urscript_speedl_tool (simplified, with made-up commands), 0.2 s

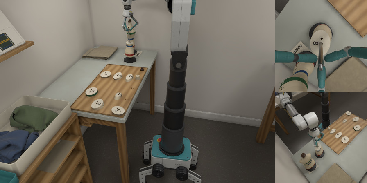R -95 590 1853, 0 100 0, -100 0 5, 15, tips 0 -14 166, 12 7 167, -11 7 167. Base. Camera 1652, -1 55 84, 100 3 0

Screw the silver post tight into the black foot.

speedl(in_tool([0.000, 0.000, 0.000, 0.00, 0.00, -0.07]), a=5)
rq_move(230)
set_thumb([0.000, -0.006, 0.002])
set_index([0.000, 0.000, 0.000])
set_middle([0.000, 0.000, 0.000])
set_base([0.000, 0.000, 0.00])
